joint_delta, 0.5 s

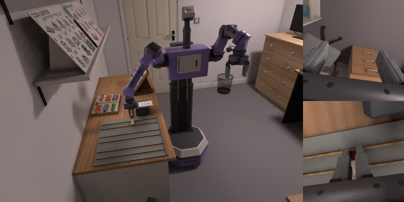R joints 128 7 -45 114 70 -42 -78, 339 -511 61, 0 0 -100, 1 100 0, 13. L joints 144 -4 15 54 30 -110 50, 589 139 410, 0 0 -100, 0 100 0, 94. Torso joints 738. Base. Camera 1563 -453 884, -86 7 -51, 13 99 -8

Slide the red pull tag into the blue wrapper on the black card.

R563606362556495500316497 L501500500501499502499500 B500500500
